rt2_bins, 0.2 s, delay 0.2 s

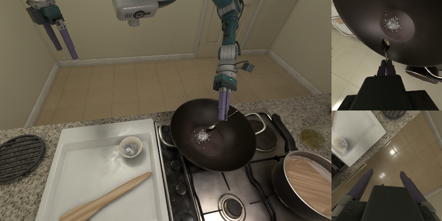R 345 -94 290, 0 0 -100, 0 -100 0, 80. L 183 454 173, 74 40 -54, -66 56 -50, 6. Camera 562 460 575, -54 -34 -77, -57 82 4

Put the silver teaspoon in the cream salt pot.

0 128 128 128 128 128 128 0 124 129 129 118 126 140 255
